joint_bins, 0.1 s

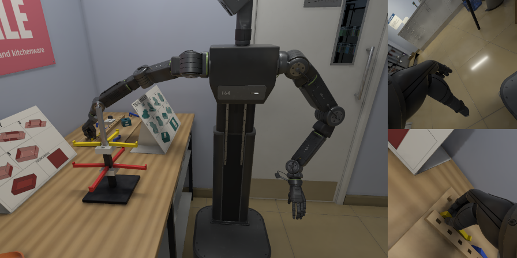R joints 110 128 -135 50 88 -33 15, -43 -789 840, -7 15 -99, 10 -98 -15, 7, tips 13 28 104, 17 48 106, 4 48 103, -8 34 56, -18 33 50. L joints -14 46 -67 82 -59 -39 123, 170 268 588, 0 0 -100, -100 0 0, 81, tips 13 10 103, 18 -89 104, 3 -90 105, -11 -90 102, -24 -88 86. Torso joints 789. Base. Camera 1075 -107 1386, -91 -9 -39, -9 100 -2

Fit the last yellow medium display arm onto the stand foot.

123 128 131 132 128 127 131 0 128 128 128 128 128 128 128 128 128 128 128 128 128 128 128 128 128 128 128 128 128 128 255 128 128 128 128 128 128 128 128 128 128 128 128 128 128 128 128 128 128 128
